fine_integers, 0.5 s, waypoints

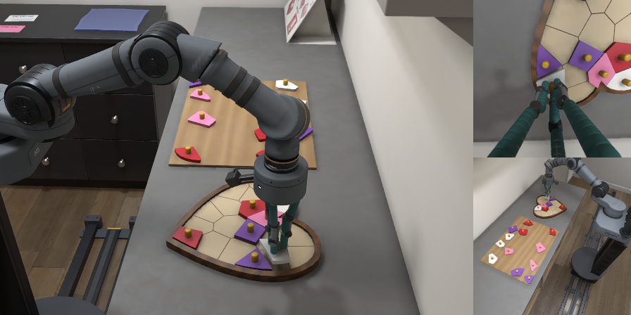R 677 -140 860, 0 0 -100, -66 75 1, 14. Base. Camera 651 -956 1622, -6 83 -56, 100 7 0
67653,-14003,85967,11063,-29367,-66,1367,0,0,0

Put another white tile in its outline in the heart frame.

67676,-14095,83667,11097,-29382,-44,787,0,2,0
